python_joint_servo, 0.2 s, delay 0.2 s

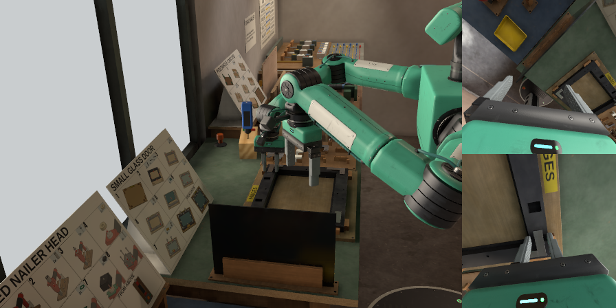R joints 94 30 -107 87 -86 75 -34, 643 -142 33, 0 0 -100, 100 1 0, 34. L joints 118 74 -91 111 -72 111 -106, 462 421 308, -1 0 -100, 56 -83 0, 110. Torso joints 571. Base. Camera 342 1461 821, 25 -88 -41, -97 -25 -6
right.servo_j([1.637, 0.516, -1.865, 1.527, -1.503, 1.313, -0.589])
right.gripper.move(0.034)
left.servo_j([2.055, 1.288, -1.584, 1.939, -1.263, 1.941, -1.844])
left.gripper.move(0.110)
torso.move(0.571)
base.move(0.000, 0.000, 0.000)

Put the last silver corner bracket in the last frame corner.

right.servo_j([1.696, 0.548, -1.865, 1.568, -1.463, 1.348, -0.707])
left.servo_j([2.057, 1.288, -1.583, 1.939, -1.262, 1.943, -1.843])
